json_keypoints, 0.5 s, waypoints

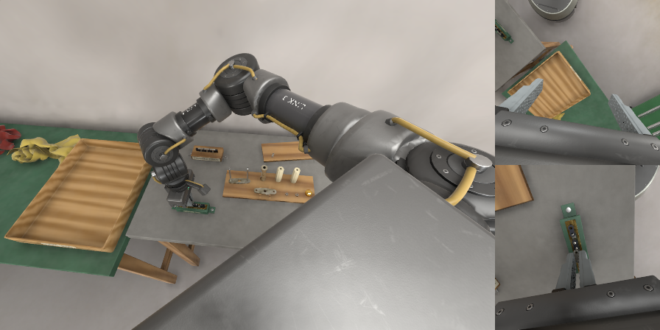R 466 -45 64, 0 0 -100, -76 65 0, 8. L 506 381 444, 0 0 -100, 0 100 0, 110. Head -35 55. Camera 109 -41 700, 47 -33 -82, -57 -82 0
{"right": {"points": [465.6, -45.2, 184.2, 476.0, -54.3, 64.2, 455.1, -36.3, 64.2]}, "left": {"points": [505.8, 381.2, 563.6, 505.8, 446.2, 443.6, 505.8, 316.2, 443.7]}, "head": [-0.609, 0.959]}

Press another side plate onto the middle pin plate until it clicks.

{"right": {"points": [465.6, -45.3, 172.6, 473.3, -52.1, 52.6, 457.9, -38.9, 52.6]}, "left": {"points": [505.8, 381.1, 563.7, 505.7, 446.1, 443.7, 506.0, 316.1, 443.7]}}
